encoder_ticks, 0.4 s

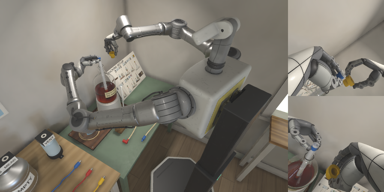R joints 91 30 -69 90 61 -77 65, 732 63 529, 0 0 -100, 97 26 0, 34, tips 14 24 134, 25 74 135, 7 74 136, -11 68 132. L joints 48 47 -25 75 136 -51 20, 747 171 516, -27 -96 1, -96 27 -1, 13, tips 16 -34 134, 25 -64 136, 6 -63 135, -11 -60 131. Torso joints 831. Base. Camera -186 598 1107, 54 -49 -69, -67 -74 0
3082,2394,1262,3069,2746,1167,2792,34,14,24,134,25,74,135,7,74,136,-11,68,132,2598,2584,1763,2898,3597,1468,2277,13,16,-34,134,25,-64,136,6,-63,135,-11,-60,131,831,0,0,2048

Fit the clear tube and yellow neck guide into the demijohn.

3082,2393,1262,3067,2746,1168,2790,19,14,42,130,23,62,132,6,68,134,-11,68,132,2595,2579,1765,2892,3595,1464,2270,0,20,-55,127,24,-55,133,6,-58,132,-11,-55,129,831,0,0,2048
